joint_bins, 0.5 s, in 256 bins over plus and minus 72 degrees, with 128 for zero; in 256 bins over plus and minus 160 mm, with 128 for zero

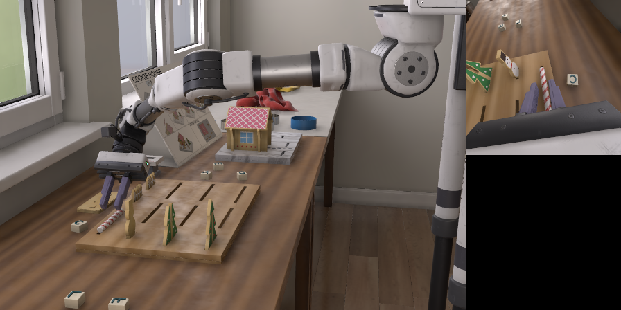R joints -14 89 117 67 110 105 -144, 833 -3 60, 0 76 -64, 100 1 1, 22. Torso joints 651. Base. Camera 302 1192 511, 21 -94 -26, -98 -21 0

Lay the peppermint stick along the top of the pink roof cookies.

129 124 131 125 130 125 128 51 128 128 128 128
